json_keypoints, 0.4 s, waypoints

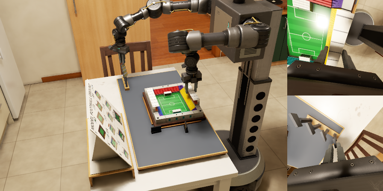R 677 -362 182, 0 0 -100, 71 -70 0, 12. L 317 50 130, 0 1 -100, -100 -1 0, 44. Base. Camera 816 1438 1090, -12 -82 -56, -98 19 -6
{"right": {"points": [677.2, -361.5, 301.7, 665.8, -350.5, 181.6, 688.8, -373.2, 181.7]}, "left": {"points": [317.3, 48.6, 250.4, 285.0, 49.3, 130.5, 348.9, 49.7, 130.3]}, "base": [0.0, 0.0, 0.000]}

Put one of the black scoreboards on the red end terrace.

{"right": {"points": [677.2, -361.5, 301.5, 665.8, -350.5, 181.5, 688.8, -373.3, 181.5]}, "left": {"points": [317.6, 48.4, 255.2, 283.8, 49.1, 135.3, 350.7, 49.5, 135.1]}}
